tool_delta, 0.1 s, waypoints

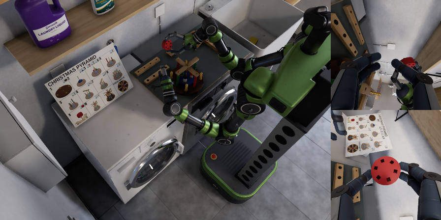R 33 1066 1049, -98 18 1, -16 -89 42, 49, tips 0 -33 145, 12 33 146, -12 33 146. L -3 1134 925, -22 17 96, -4 -99 17, 21, tips 0 20 145, 12 -18 147, -12 -18 146. Base. Camera 2198, 1 86 51, 100 -1 0

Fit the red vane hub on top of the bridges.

R508497487490462537486t500512497i500489498m500490498 L500501501501501502499t500500500i500499500m500500500 B500500500
